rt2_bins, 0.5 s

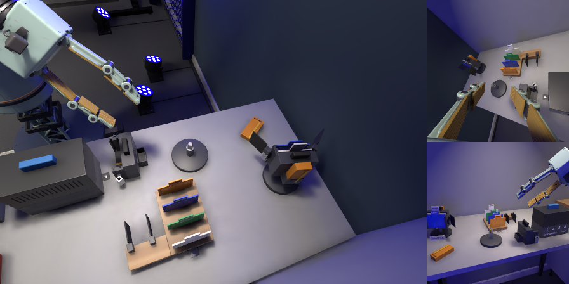R 443 -583 245, 57 -44 -70, -81 -13 -57, 78. Camera 491 -982 714, 25 44 -86, 94 -34 10

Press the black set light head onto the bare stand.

0 122 124 113 102 155 192 141
